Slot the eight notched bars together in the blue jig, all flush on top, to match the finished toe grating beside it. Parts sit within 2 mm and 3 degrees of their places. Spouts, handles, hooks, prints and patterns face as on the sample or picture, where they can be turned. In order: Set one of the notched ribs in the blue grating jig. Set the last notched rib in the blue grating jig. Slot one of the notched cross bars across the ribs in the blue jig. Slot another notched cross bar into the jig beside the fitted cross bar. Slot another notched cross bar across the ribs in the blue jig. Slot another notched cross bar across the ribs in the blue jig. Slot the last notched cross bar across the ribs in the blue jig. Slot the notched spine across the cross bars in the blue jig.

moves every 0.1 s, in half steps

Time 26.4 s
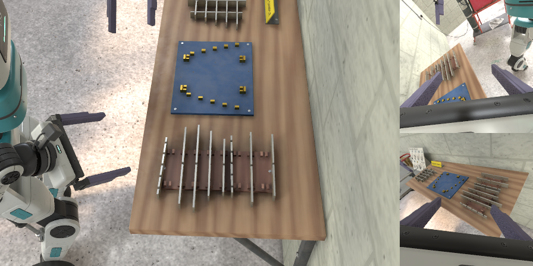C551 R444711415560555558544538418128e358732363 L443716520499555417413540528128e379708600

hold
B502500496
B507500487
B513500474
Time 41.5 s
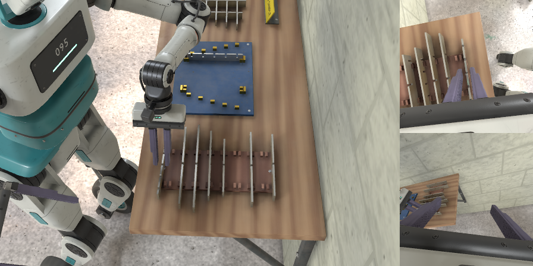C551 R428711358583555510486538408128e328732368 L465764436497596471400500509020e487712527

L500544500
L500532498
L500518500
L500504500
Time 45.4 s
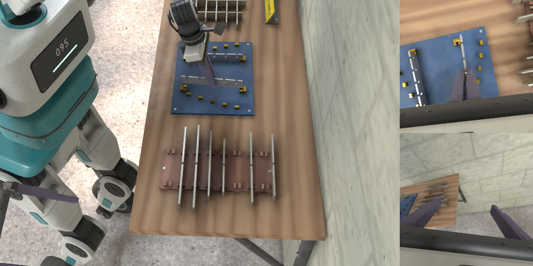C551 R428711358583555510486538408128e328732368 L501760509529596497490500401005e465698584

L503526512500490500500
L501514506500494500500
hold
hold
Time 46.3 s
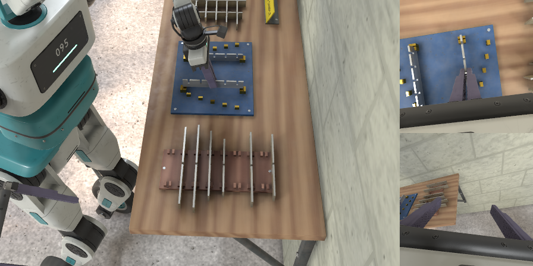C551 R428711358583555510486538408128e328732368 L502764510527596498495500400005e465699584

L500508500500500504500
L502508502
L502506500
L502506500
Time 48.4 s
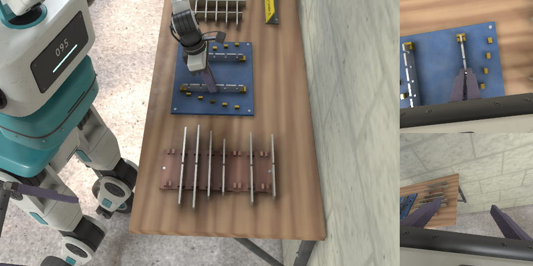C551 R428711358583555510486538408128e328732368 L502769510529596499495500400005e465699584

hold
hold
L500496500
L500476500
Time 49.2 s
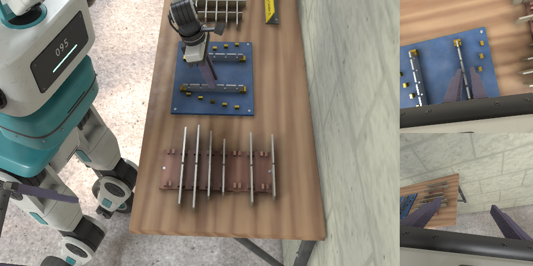C551 R428711358583555510486538408128e328732368 L501758507529596495484500401020e466697584

L492478443498536500500
L489488437500538500500
L491492437500536498500
L491496437498536498500
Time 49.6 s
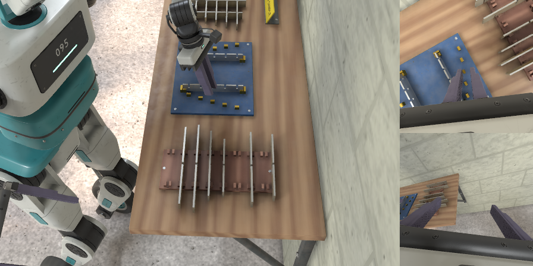C551 R428711358583555510486538408128e328732368 L499755496527595488461500408020e472700577

L489498437498536500500
L489498435498538500500
L489500435498538498500
L489500437498536498500e524506459
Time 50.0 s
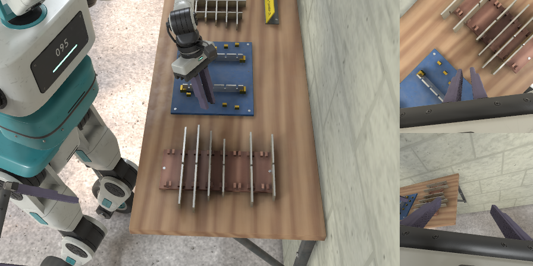C551 R428711358583555510486538408128e328732368 L497754479522595479433499426020e478704568

L489500437498536498500
L487502437498536500500
L489502437498536500500
L489502437498536498500
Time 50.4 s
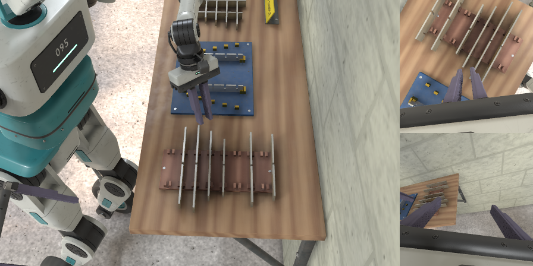C551 R428711358583555510486538408128e328732368 L494755465516595472415499447020e483705558

L487502439498536498500
L487502439498536498500
L489502437498536498500
L487506437500538498500
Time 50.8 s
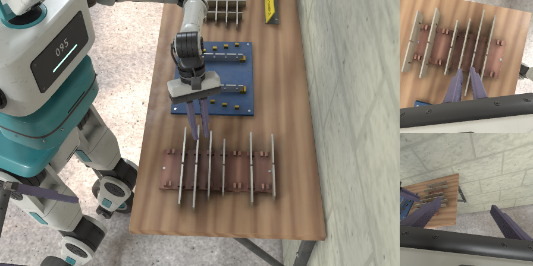C551 R428711358583555510486538408128e328732368 L491755451508594468404499473020e486707546

L488508441500536500500
L490508447498532500500
L491510453498530498500
L492516467498522498500
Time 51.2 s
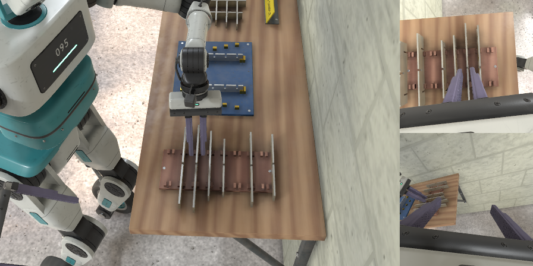C551 R428711358583555510486538408128e328732368 L489757439500594467400500499020e488708535

L496516480498514500500
L499510490
hold
hold
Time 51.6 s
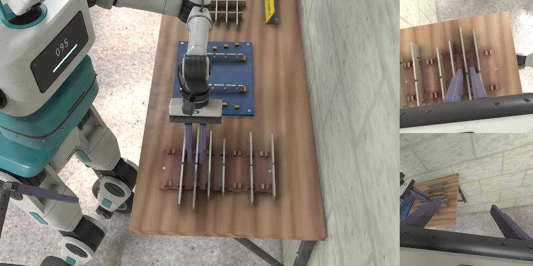C551 R428711358583555510486538408128e328732368 L488760436498594466400499506020e488709533

L500504502
L500524502
L500546500
L502546500500500498500
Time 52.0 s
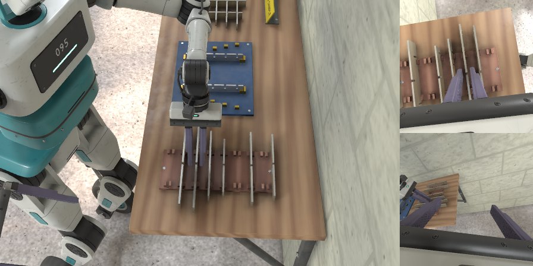C551 R428711358583555510486538408128e328732368 L488765436498594466400499505020e487712534

L500532500
L500516500500500500500
hold
hold
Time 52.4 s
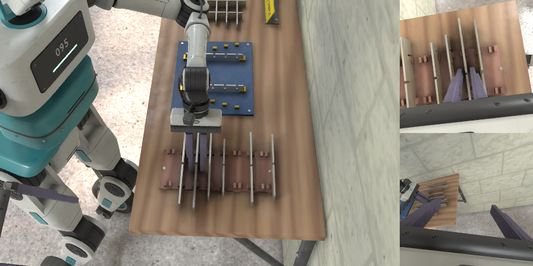C551 R428711358583555510486538408128e328732368 L488769436498594466400500505020e486713534

L498500500500500500480
hold
L500500500
hold
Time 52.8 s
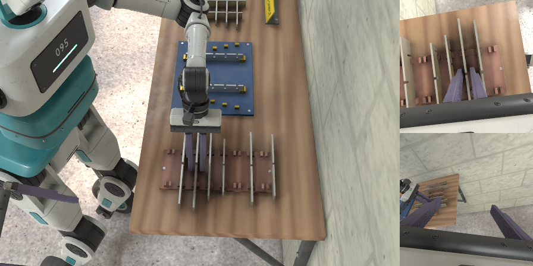C551 R428711358583555510486538408128e328732368 L488769436498594466400500505010e486713534

hold
hold
L500496500
L500480500
L502460502
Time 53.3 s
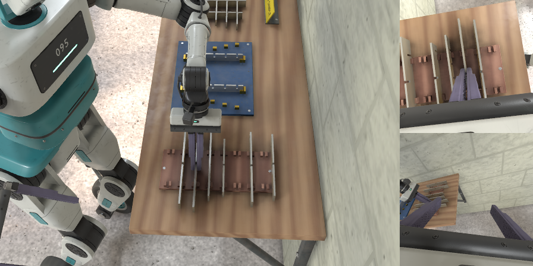C551 R428711358583555510486538408128e328732368 L488768436498594466400500505005e487713534

L505440511
L509430527
L520442556
L529464583
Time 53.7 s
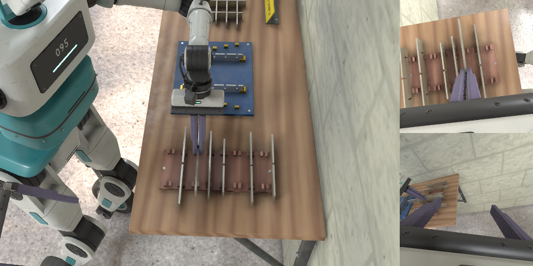C551 R428711358583555510486538408128e328732368 L490756441498594466400500505005e488707540

L533482597
L533492599
L535496597
L535498597
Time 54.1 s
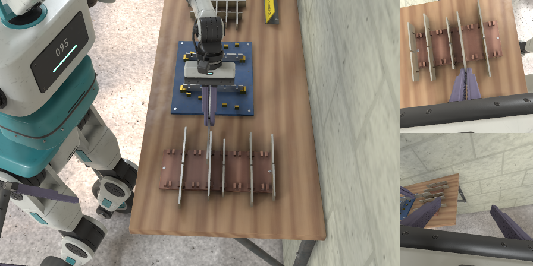C551 R428711358583555510486538408128e328732368 L499753465498594466400500505005e482704560

L533500597
L535500597
L535500599
L535500599
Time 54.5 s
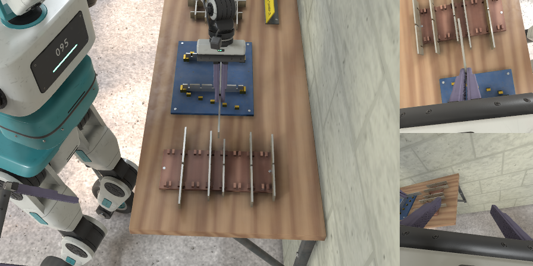C551 R428711358583555510486538408128e328732368 L505753484498594465400500506005e473699576

L535502599
L535502599
L535504597
L535506595
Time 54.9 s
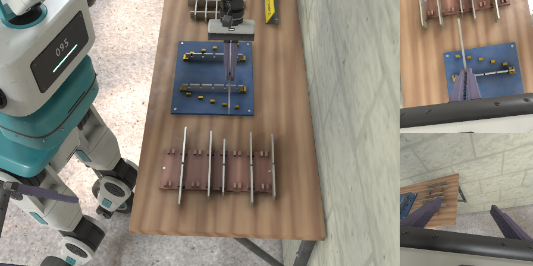C551 R428711358583555510486538408128e328732368 L513754506498594465400500505005e464694586

L530512587
L524518574
L518524550
L509524527
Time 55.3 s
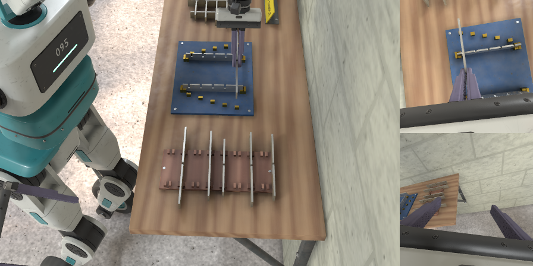C551 R428711358583555510486538408128e328732368 L520758525498594465400500505005e459692590

L503514512
hold
hold
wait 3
L500496498
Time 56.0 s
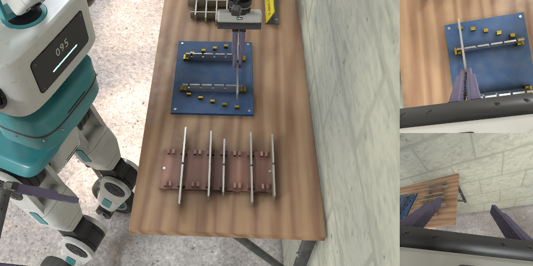C551 R428711358583555510486538408128e328732368 L520760526498594466400500505005e459692590

hold
hold
hold
L500504500
L500510500
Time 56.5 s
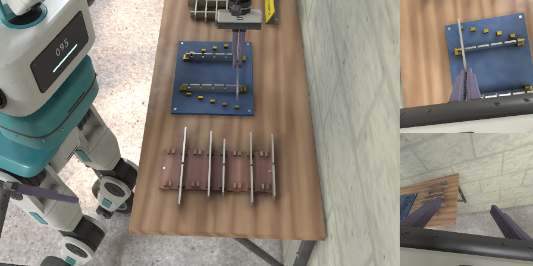C551 R428711358583555510486538408128e328732368 L520760526498594466400500505005e459692590

L500516502
L500518502
L500520500
L500520500
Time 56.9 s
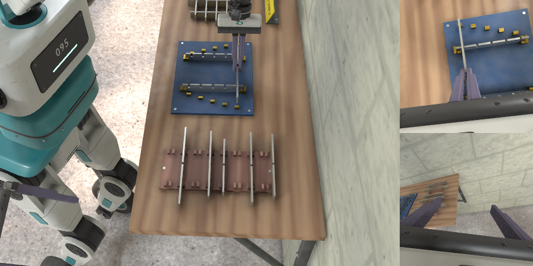C551 R428711358583555510486538408128e328732368 L521765526498594466400500505005e459693590

L498522500
L500520500
L500512500
hold
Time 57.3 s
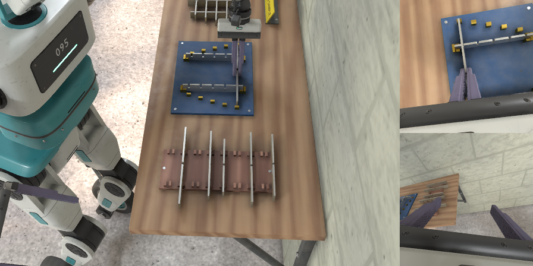C551 R428711358583555510486538408128e328732368 L521769526498594466400500505005e459694589

hold
L498502500500500500514
hold
hold
hold
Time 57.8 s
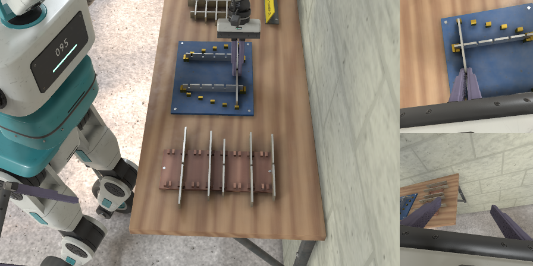C551 R428711358583555510486538408128e328732368 L520769526498594466400500505017e459694590

hold
hold
L502488500
L502468500
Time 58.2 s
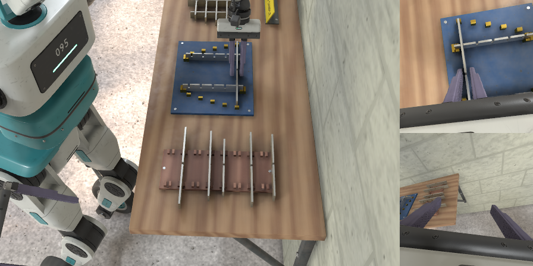C551 R428711358583555510486538408128e328732368 L520768526498594466400500505019e459694590

L495448489
L485438469
L476446446
L465466423e521498486
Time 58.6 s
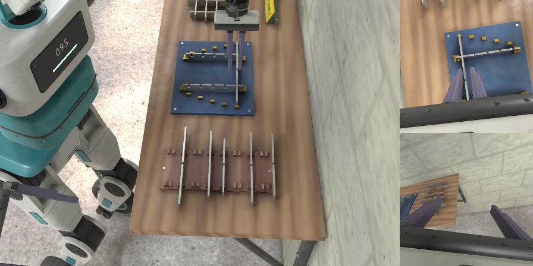C551 R428711358583555510486538408128e328732368 L517756519499594466400500505019e460693589

L460484410
L458492408
L456498408
L458500406
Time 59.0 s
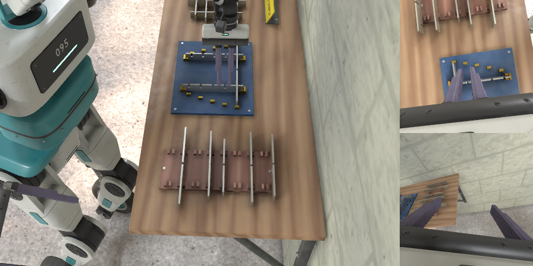C551 R428711358583555510486538408128e328732368 L509754502499594466400500505019e466695584

L458502406500500500500
L458502408
L458500408
L456502408
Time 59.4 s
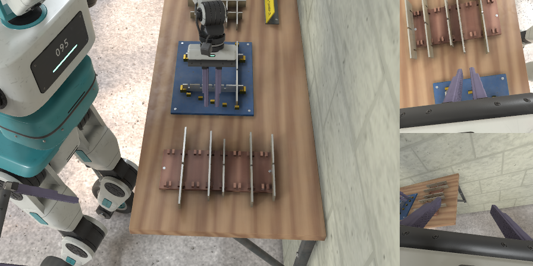C551 R428711358583555510486538408128e328732368 L498754478499594467400501505019e476701572

L456502406
L458500406
L458502408
L458506408
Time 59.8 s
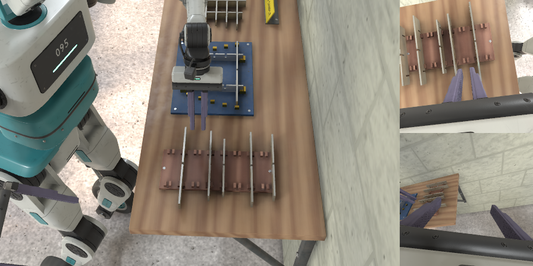C551 R428711358583555510486538408128e328732368 L490755460499594467400500505019e484706554

L460508412500500500500
L463510420
L469516435e509506437
L479520456
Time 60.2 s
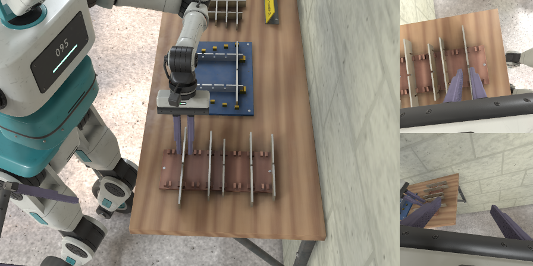C551 R428711358583555510486538408128e328732368 L481757441498594467400500505019e488709535

L489516477
L495508492
hold
hold
hold
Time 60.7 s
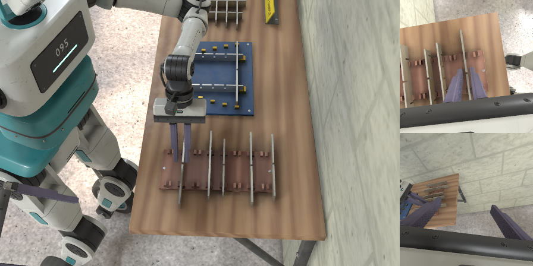C551 R428711358583555510486538408128e328732368 L479760437499594467400500505019e488710533

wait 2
L502500502
hold
L500500500
hold
L500504500
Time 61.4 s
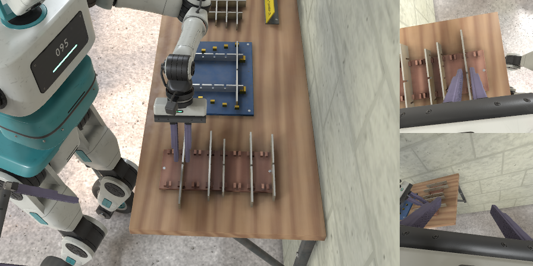C551 R428711358583555510486538408128e328732368 L479760437499594467400500505019e488710533

L500526500
L500546498
L500544498
L500532500
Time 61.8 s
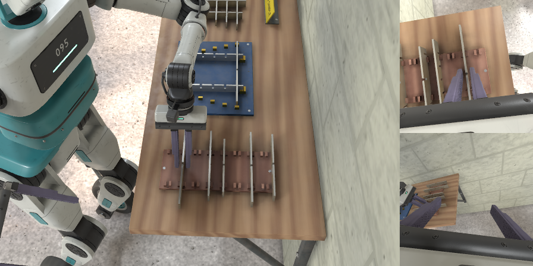C551 R428711358583555510486538408128e328732368 L479767437498594467400500505019e486713533

L500518500
hold
L500500500
L500498500500500500481
hold
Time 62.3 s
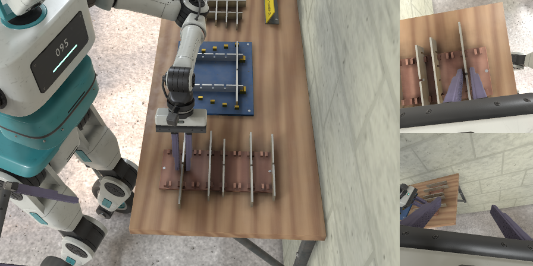C551 R428711358583555510486538408128e328732368 L479769437499594467400500505019e486714534

L500500500
hold
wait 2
L500498500
L500482500
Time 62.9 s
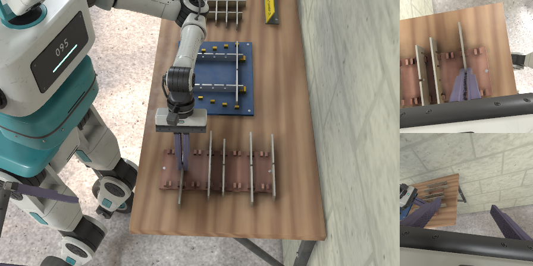C551 R428711358583555510486538408128e328732368 L479769437499594467400500505005e486714534

L500462502
L505440511
L511430527
L520444556
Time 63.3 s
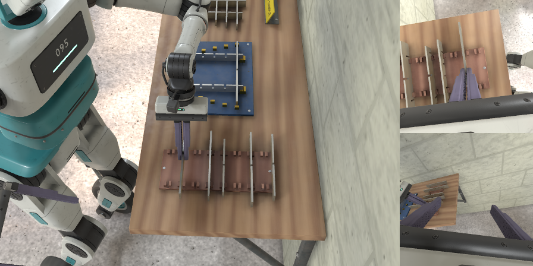C551 R428711358583555510486538408128e328732368 L480760439499594467400500505005e488709536

L529464583
L533480595
L533490599
L535498599
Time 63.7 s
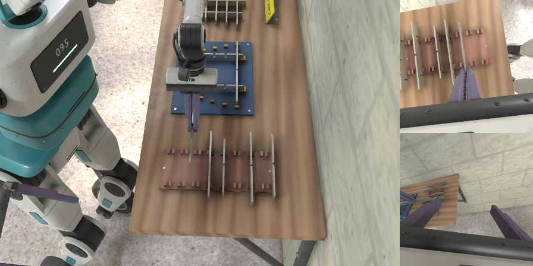C551 R428711358583555510486538408128e328732368 L486753457499594466400500505005e484704556

L535500599
L535500597
L533502597
L535500597
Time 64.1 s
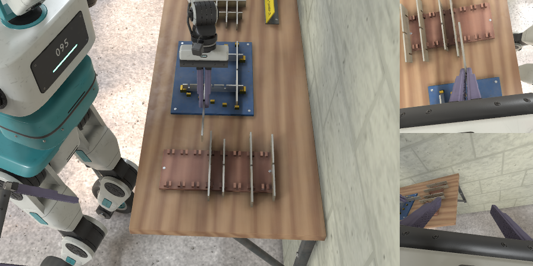C551 R428711358583555510486538408128e328732368 L495753482499594466400500505005e473700575

L535500599
L535502599
L535502597
L535504597
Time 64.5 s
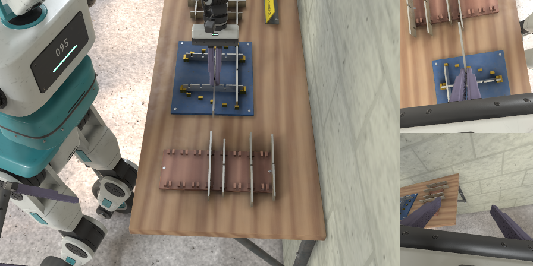C551 R428711358583555510486538408128e328732368 L503754504498594466400500505005e461693588

L535508597
L530514587
L524518574
L518522550
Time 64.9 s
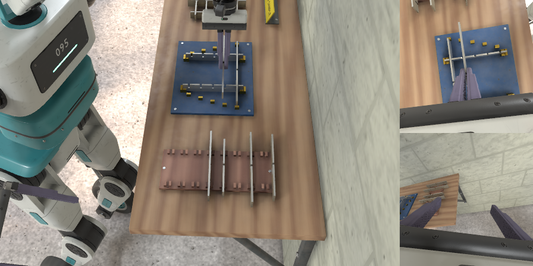C551 R428711358583555510486538408128e328732368 L509756521498594466400500505005e453688594

L509522527
L503514512
hold
hold
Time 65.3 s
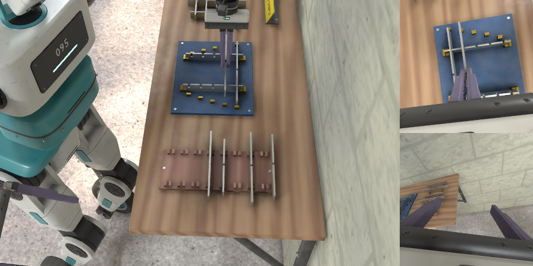C551 R428711358583555510486538408128e328732368 L511760527499594467400500505005e453687594

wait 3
L500498498
hold
L500498498
hold
hold
